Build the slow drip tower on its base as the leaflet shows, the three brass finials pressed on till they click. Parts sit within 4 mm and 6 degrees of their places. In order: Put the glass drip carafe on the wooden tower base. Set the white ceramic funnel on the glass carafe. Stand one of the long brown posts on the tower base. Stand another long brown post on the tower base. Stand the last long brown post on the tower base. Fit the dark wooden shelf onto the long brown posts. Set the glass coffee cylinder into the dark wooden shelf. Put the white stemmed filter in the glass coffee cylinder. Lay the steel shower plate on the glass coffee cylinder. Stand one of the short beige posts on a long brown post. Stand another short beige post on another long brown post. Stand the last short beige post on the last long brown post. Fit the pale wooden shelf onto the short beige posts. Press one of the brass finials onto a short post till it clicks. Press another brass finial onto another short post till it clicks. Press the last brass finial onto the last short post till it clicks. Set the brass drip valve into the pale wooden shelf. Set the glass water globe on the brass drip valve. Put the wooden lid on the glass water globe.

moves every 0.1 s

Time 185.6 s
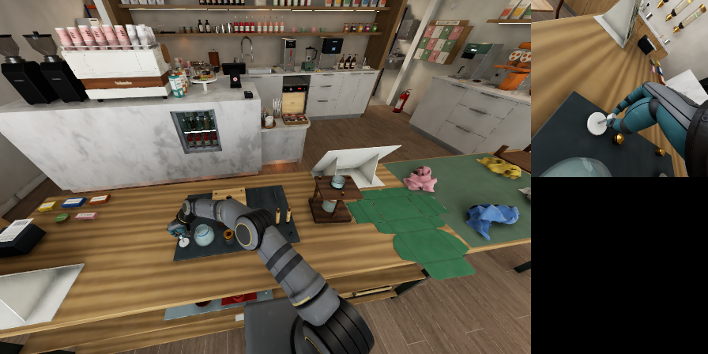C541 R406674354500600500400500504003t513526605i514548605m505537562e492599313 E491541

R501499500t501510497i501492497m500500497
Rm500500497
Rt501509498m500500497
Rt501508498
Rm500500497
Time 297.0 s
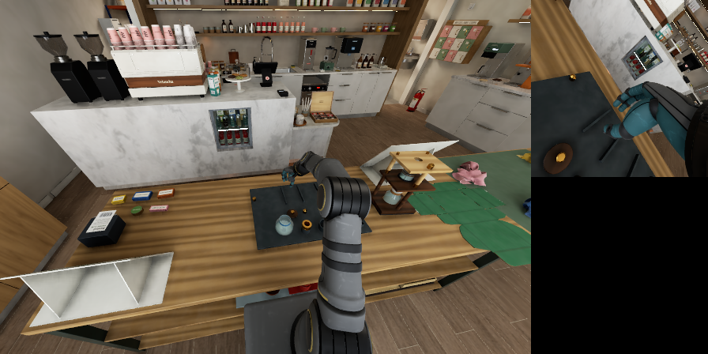C541 R525645405499600500456500590034t512516605i520563605m505563605e537567310 E491541

R442540515
R442540515501497499500
R443541514501497499500
R444541514501497500500
R446542514500497500500
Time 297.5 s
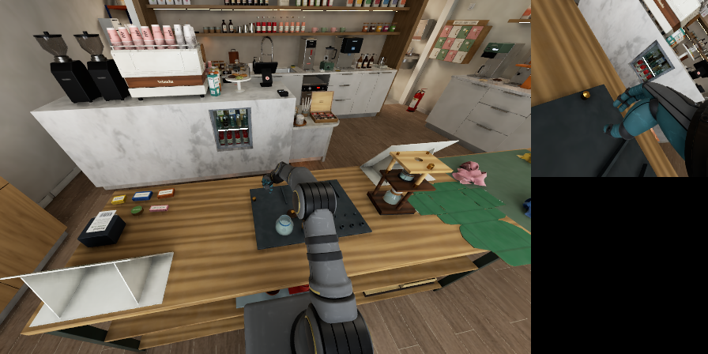C541 R501663411500600500452500588034t512516605i520563605m505563605e527580319 E491541

R449540513
R457535511501498500500
R466529508501498500500
R478521506
R487515504
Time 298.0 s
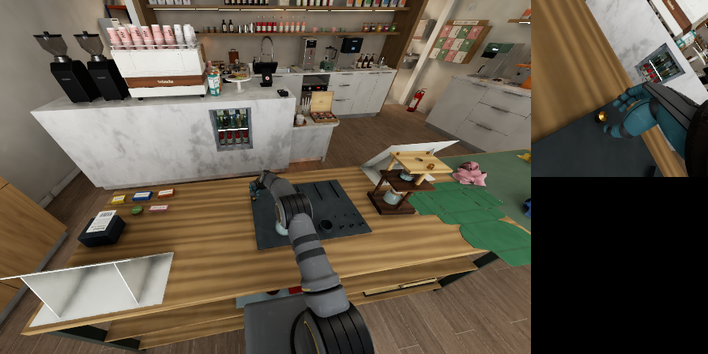C541 R486676416500600500450500586034t512516605i520563605m505563605e517596325 E491541

R493509502
hold
hold
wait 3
R501499500
R502499500
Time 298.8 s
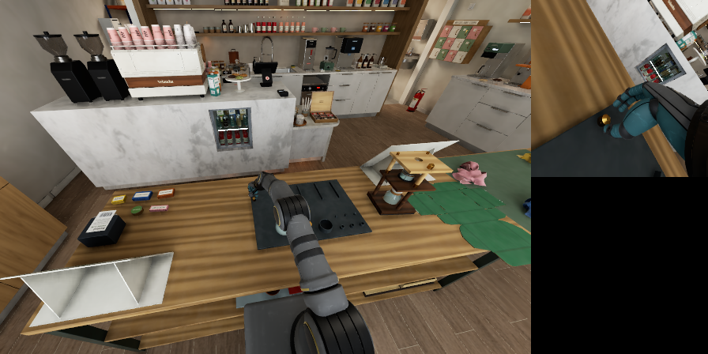C541 R484677416500600500450500586034t512516605i520563605m505563605e516598325 E491541

hold
hold
R501499500
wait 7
R500507499
R500515499
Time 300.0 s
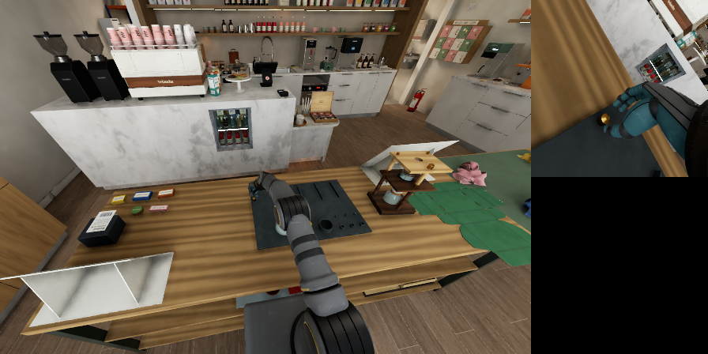C541 R485678416500600500450500586034t512516605i520563605m505563605e516598325 E491541

R500520499
R500519500
R500513500
hold
R501502500
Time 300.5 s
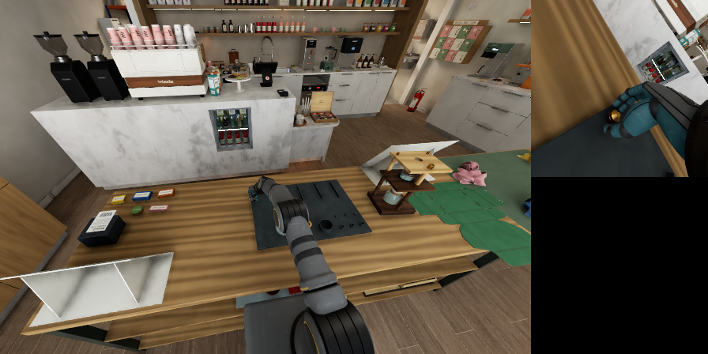C541 R484684416500600500450500586034t512516605i520563605m505563605e516603326 E491541

hold
hold
Rt500506500i500495500m500495500
Rt500512500i500489500m500489500
Rt500508500i500492500m500491500
Rt501506499i499498500m500498500
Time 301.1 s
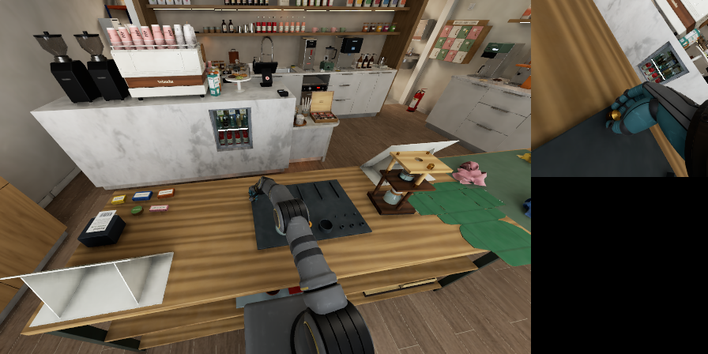C541 R484685416500600500450500586018t513524605i520554605m505555605e517603326 E491541

Rt500501500i500498500m500499500
Rt500502500i500498500
Rt501509498i499495499m500495499
Rt501512496i499494498m500494498
Rt501509497i499496499
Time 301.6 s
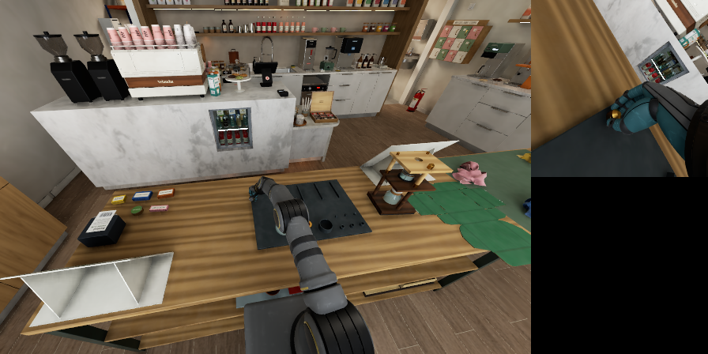C541 R484685416500600500450500586014t513527604i520553605m506554605e517603326 E491541

Rt500510497i499495499
Ri499495498
Rt500511497i499493498m499493498
Rt501512496
hold
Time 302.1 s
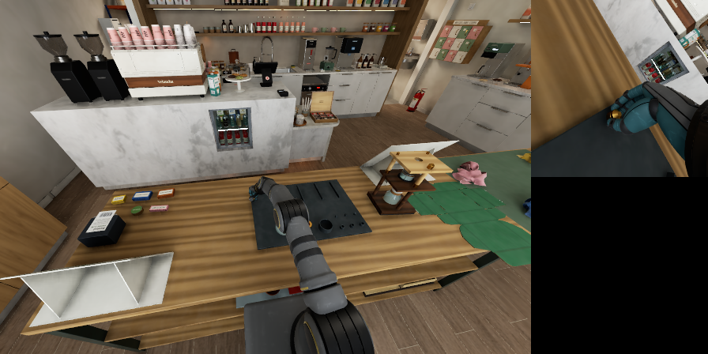C541 R484685416500600500450500586013t513527604i520552605m505553605e517603326 E491541

Rt501513496
hold
R500498500t501512496
R501493500
R501487500t501511497m500495498
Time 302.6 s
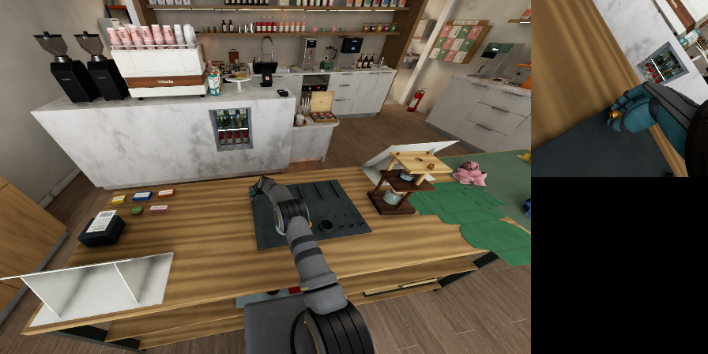C541 R484683416500600500450500586013t513527604i520552605m505553605e517603326 E491541

R501479499
R501474499t500510497
R500473500i499495499
R500477500
R500485500
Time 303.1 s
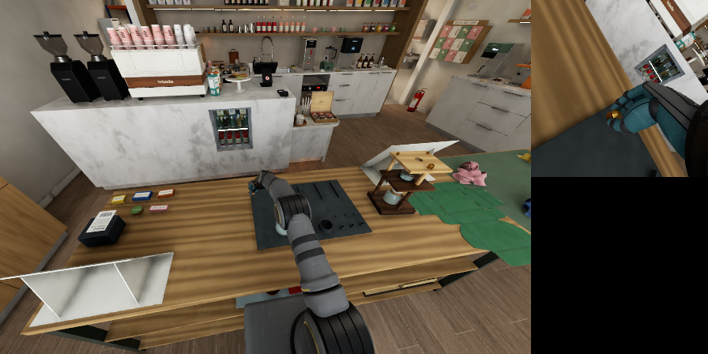C541 R484674416500600500450500586013t512527604i520552606m505553605e517596325 E491541

Rt501509497
Ri500496498m500496498
Rt500508497
hold
Rt501511497i499495499m500495498
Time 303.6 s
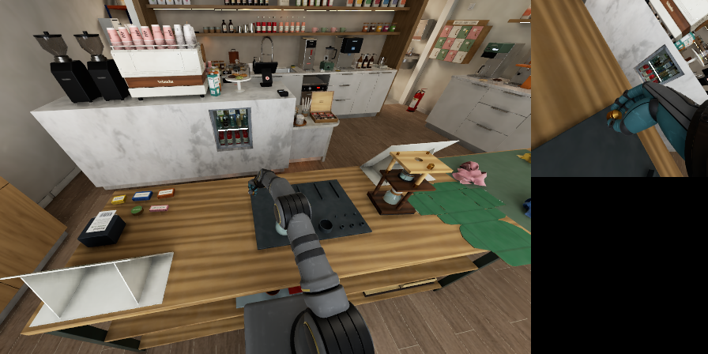C541 R484673416500600500450500586013t512527604i520552605m505553605e516595324 E491541

Rm500494498 B500498500
B500492500
B500484500
R503499500500500501500 B500475500
B500466500
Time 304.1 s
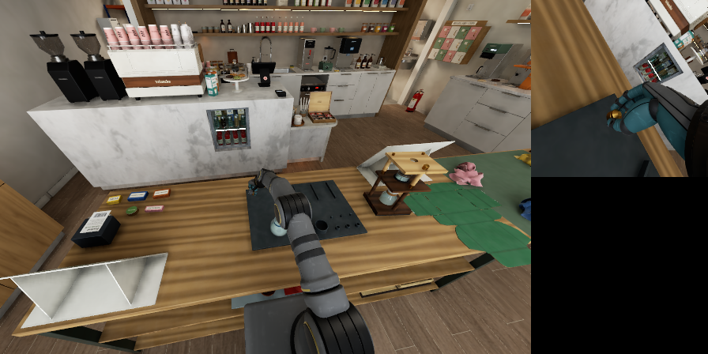C541 R485673416500600500450500586013t512527604i520552605m505553605e515595324 E491541

B500459501
B500452501
B500445500
B499440500
B499435501
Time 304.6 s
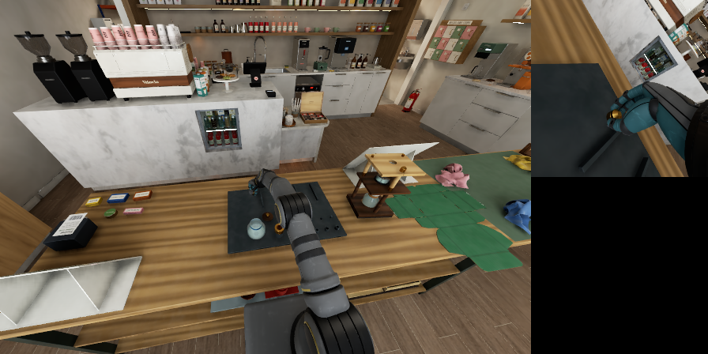C541 R485673416500600500450500586013t512527604i520552605m505553605e514595324 E491541

B500432501
B500430501
B500429500
B500428500
B500429501
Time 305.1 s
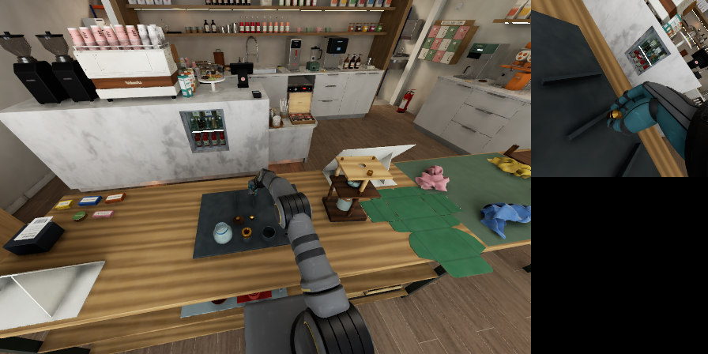C541 R484673416500600500450500586013t512527604i520552605m505553605e513595324 E491541

B500431501
B500435501
B499439500
B499444500
B500451501
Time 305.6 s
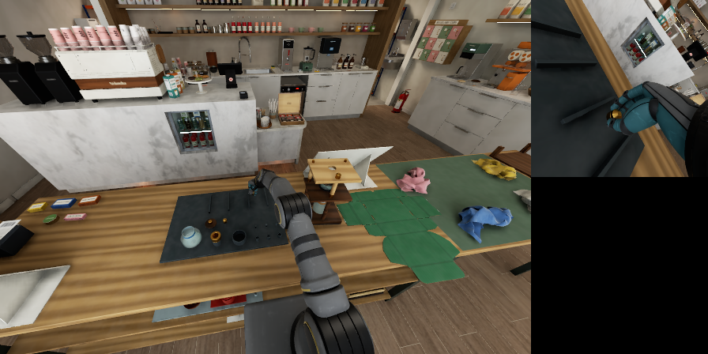C541 R484673416499600500450500586013t512527604i520552605m505553605e514595324 E491541

B500458501
B500465500
Rt501510497 B500473500
B500482500
B500491500
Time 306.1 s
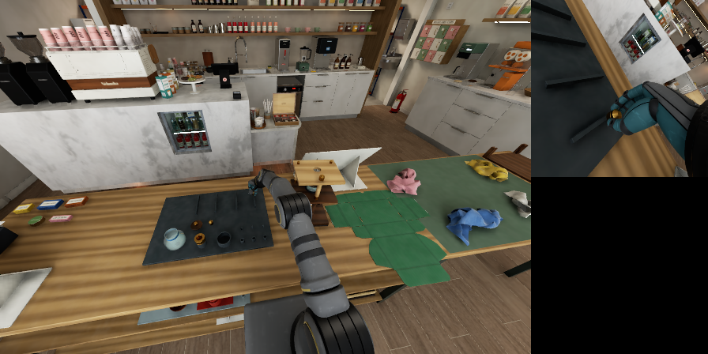C541 R484673416499600500450500586013t513527604i520552605m505553605e516595324 E491541

hold
hold
hold
hold
R501498500
R501490500500501500500
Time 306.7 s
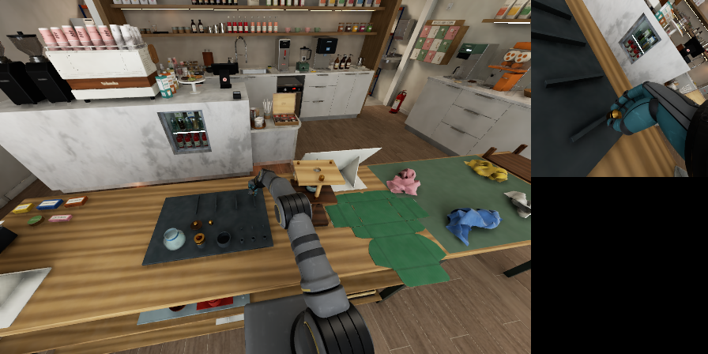C541 R484673416500600500450500586013t513527604i520552605m505553605e517595324 E491541

R501479500
R503463499500503500500
R505450499500504500500
R509439499500505500500
R513433498500505500500
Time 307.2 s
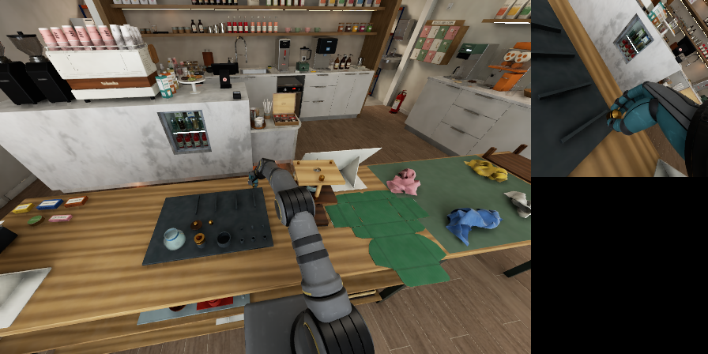C541 R486655416500600500454500589013t513527604i520552605m505553605e516586321 E491541

R520431498500506500500
R525432497500506500500i498494498
R532434496499507500500
R538438496499507500500
R544442495500507500500t501512497m500493497
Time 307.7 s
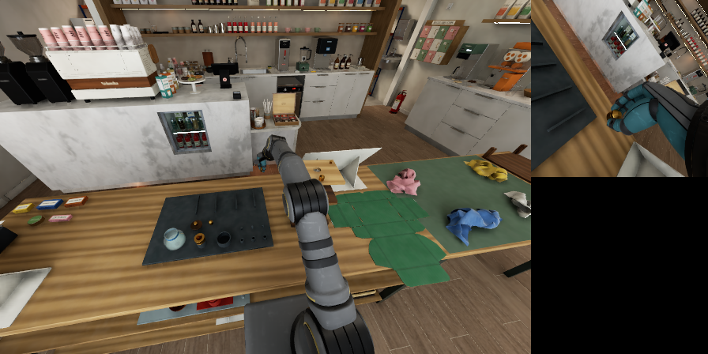C541 R498628414499600500462500593013t513527604i519552605m505553605e520574314 E491541

R549447495500507500500t501514496i499492498
R555452494500507500500
R559457494499507500500i499493498
R562464493499507500500t500511496i499494497m500494497
R565470493499507499500t500510497i499495498m500495498
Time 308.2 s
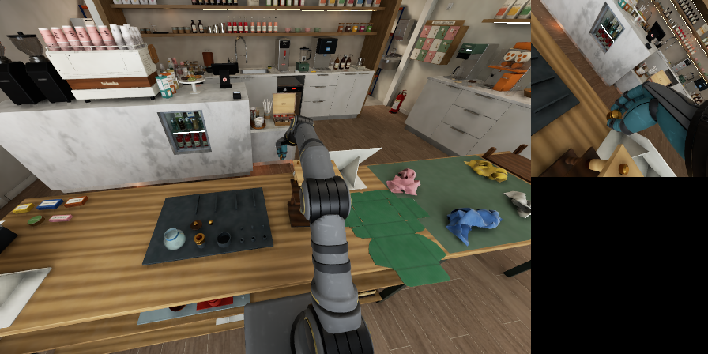C541 R521610411499600500472500596013t512527604i520551605m505552605e527566309 E491541

R568476492500507499500t500509497
R570480492500507500500t501512496
R571485492500507500500t501514496i499494498m500493497
R571490493500507500500i499493498
R570496493500506500500
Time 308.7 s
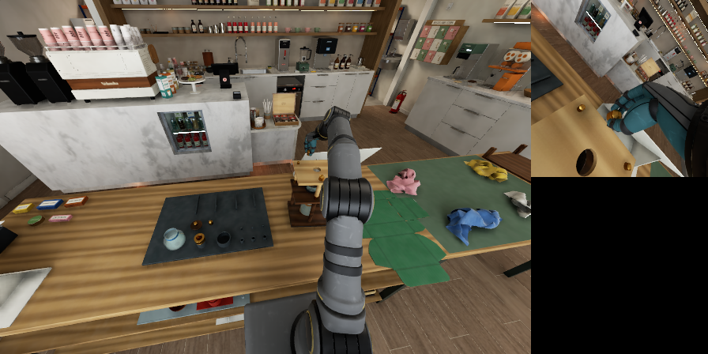C541 R550603407500600500482500598013t512527604i520551605m506552605e537564307 E491541

R567501493500506500500t501514495
R558504493500505500500t501513496i499494498
R546506495500504499500
R532507496
R520507498
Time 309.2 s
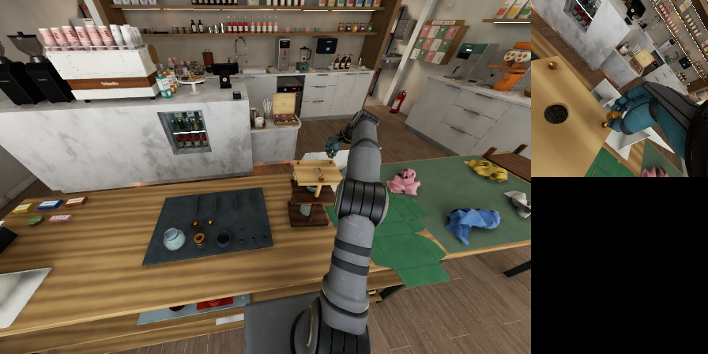C541 R570605405500600500487500599012t512527604i520551605m506552605e545567308 E491541

R511505499500501500500
Rt501512496m499494497
hold
hold
Rt502513496m500493498
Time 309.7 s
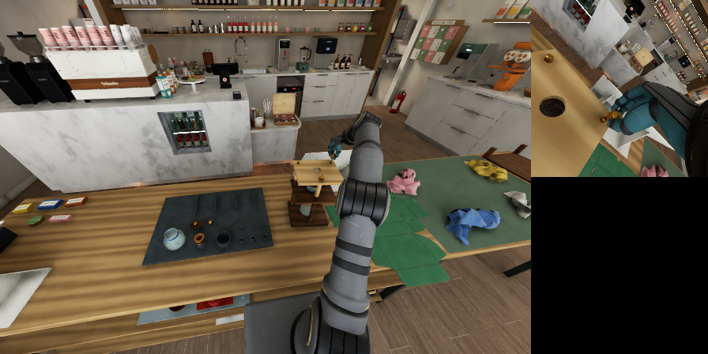C541 R572606404500600500488500599012t512527604i520551605m505552604e546567308 E491541

Rt502515495i499493498m500493497
Rt502516495m500492497
Rt501515495
Rt501514495m500493497
Rt501508497i499496498m500495498
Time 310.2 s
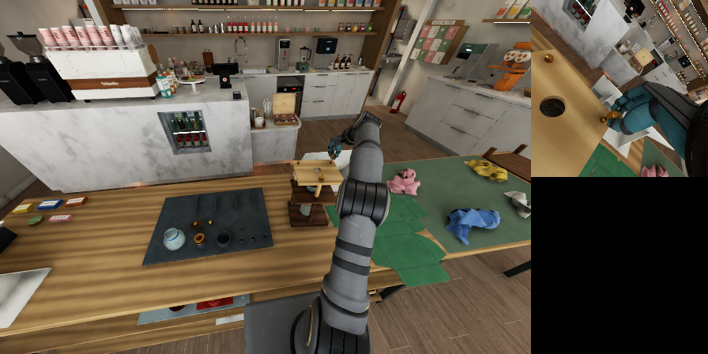C541 R572606404500600500488500599012t512527604i520551605m506552605e546567308 E491541

Rt501508498
Rt501509498
Rt501511497
Rt501512497i499495499
hold
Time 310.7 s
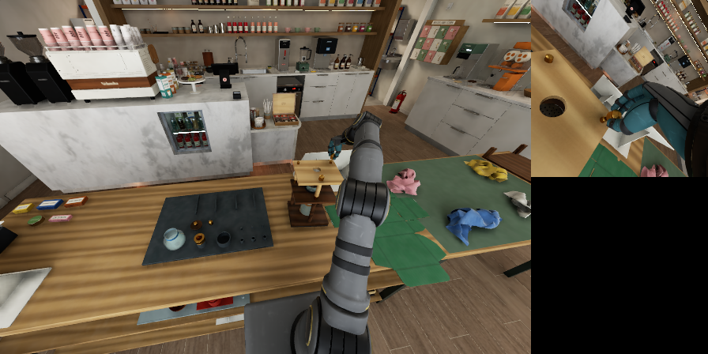C541 R572606404500600500488500599013t513527604i520552605m506552605e546567308 E491541

hold
R500501500
R499503500t500510497
R498505500
R498506500t500508497i499496498m500495498
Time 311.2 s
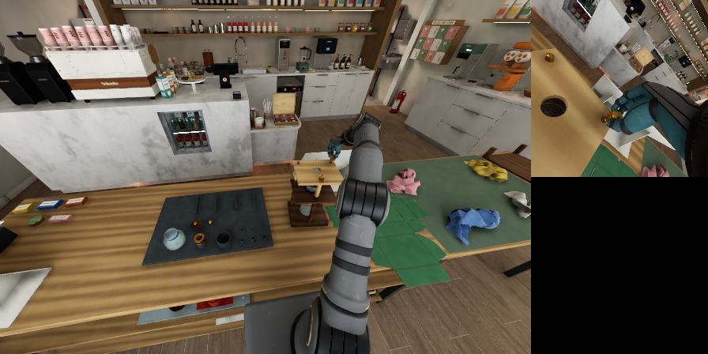C541 R572607404500600500488500599013t512527604i520551605m506553605e546567308 E491541

R499506500499500499500t501508498i499496499
R499506500m500496498
R500507500t501511497m499495498
R500507500500500500500
R500507500i499495498
